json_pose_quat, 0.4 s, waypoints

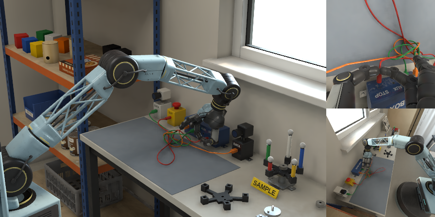R 835 -170 784, -8 39 -92, 16 91 38, 0, tips 0 -14 158, 30 95 176, 0 7 161, -30 95 176. Camera -642 -1431 1688, 66 66 -37, 71 -71 0
{"arm": {"position": [0.835, -0.170, 0.784], "rotation": [0.057, -0.072, -0.976, -0.198], "gripper": 0.000, "thumb": [0.000, -0.014, 0.158], "index": [0.030, 0.095, 0.176], "middle": [0.000, 0.007, 0.161], "ring": [-0.030, 0.095, 0.176]}}

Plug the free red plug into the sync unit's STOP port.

{"arm": {"position": [0.847, -0.171, 0.785], "rotation": [0.038, -0.032, -0.980, -0.191], "thumb": [0.000, -0.003, 0.151], "middle": [0.000, -0.012, 0.147]}}
